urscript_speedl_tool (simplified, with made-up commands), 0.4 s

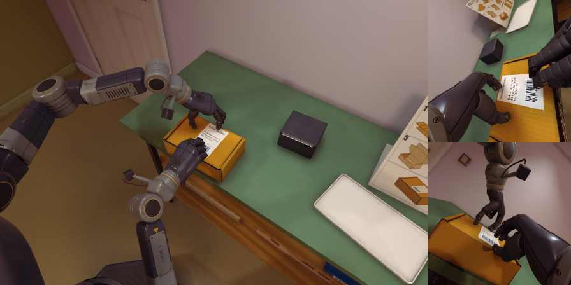R -74 685 480, 40 68 62, 36 -74 57, 14, tips 15 32 123, 24 62 125, 6 62 125, -10 41 66, -22 39 59. L -48 690 588, 3 100 6, -100 3 -1, 61, tips 15 -9 125, 23 -85 126, 6 -86 125, -10 -40 66, -21 -40 59. Base. Camera 1598, -3 80 60, 100 3 0

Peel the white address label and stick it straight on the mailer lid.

right: speedl(in_tool([0.000, -0.017, -0.039, 0.04, 0.01, -0.01]), a=5)
right: rq_move(184)
right: set_thumb([0.000, -0.003, 0.001])
right: set_index([0.000, 0.000, 0.000])
right: set_middle([0.000, 0.000, 0.000])
right: set_ring([0.000, 0.000, 0.000])
right: set_little([0.000, 0.000, 0.000])
left: speedl(in_tool([0.000, 0.000, 0.000, 0.00, 0.00, 0.00]), a=5)
left: rq_move(99)
left: set_thumb([0.000, 0.000, 0.000])
left: set_index([0.003, 0.000, 0.000])
left: set_middle([0.000, 0.000, 0.000])
left: set_ring([0.000, 0.000, 0.000])
left: set_little([0.000, 0.000, 0.000])
set_base([0.000, 0.000, 0.000])
